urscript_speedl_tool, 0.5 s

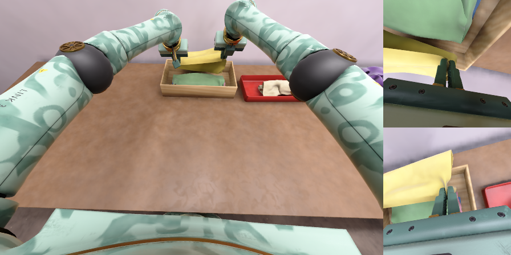R 143 342 599, 0 85 52, 100 2 -3, 5. L -66 372 608, 5 86 51, -100 3 5, 6. Base. Camera 479, 0 84 54, 100 0 0

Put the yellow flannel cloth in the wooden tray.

speedl(in_tool([-0.030, -0.004, 0.020, 0.00, 0.00, 0.00]), a=5) # right
rq_move(245) # right
speedl(in_tool([0.050, -0.004, 0.056, 0.01, 0.02, 0.00]), a=5) # left
rq_move(245) # left
set_base([0.000, 0.000, 0.000])
